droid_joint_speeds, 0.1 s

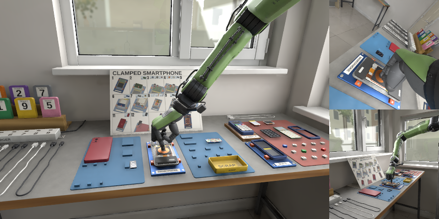R joints -53 73 95 -4 73, 283 -485 40, 0 0 -100, 100 1 0, 0, tips 21 44 80, 17 47 124, 6 44 75, -10 40 66. Torso joints 766. Base. Camera 383 94 375, -16 -93 -32, -99 17 2

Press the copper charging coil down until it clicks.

[0.00, -0.01, -0.02, 0.01, -0.01, 1.00, 0.000, 0.000, 0.000, 0.000, 0.000, 0.000, 0.000, 0.000, 0.000, 0.000, 0.000, 0.000, 0.051, 0.000, 0.000, 0.00]
